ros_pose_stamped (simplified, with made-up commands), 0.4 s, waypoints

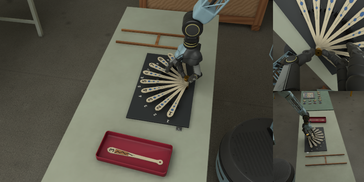R 575 -49 76, 0 0 -100, 59 -80 0, 19, tips 0 -22 176, 30 97 176, 0 20 178, -30 95 176. Camera 855 937 1008, -3 -70 -71, -100 8 -4
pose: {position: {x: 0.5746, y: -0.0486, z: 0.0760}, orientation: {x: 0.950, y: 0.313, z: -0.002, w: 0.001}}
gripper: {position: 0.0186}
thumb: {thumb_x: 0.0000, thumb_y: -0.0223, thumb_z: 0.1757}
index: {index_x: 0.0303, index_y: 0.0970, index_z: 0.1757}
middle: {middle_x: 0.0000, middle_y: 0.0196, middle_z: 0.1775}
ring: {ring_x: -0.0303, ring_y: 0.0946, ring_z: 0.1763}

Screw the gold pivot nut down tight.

pose: {position: {x: 0.5735, y: -0.0496, z: 0.0767}, orientation: {x: 0.995, y: -0.095, z: -0.002, w: 0.004}}
gripper: {position: 0.0040}
thumb: {thumb_x: 0.0000, thumb_y: -0.0042, thumb_z: 0.1685}
index: {index_x: 0.0303, index_y: 0.0966, index_z: 0.1759}
middle: {middle_x: 0.0000, middle_y: -0.0083, middle_z: 0.1646}
ring: {ring_x: -0.0303, ring_y: 0.0945, ring_z: 0.1764}
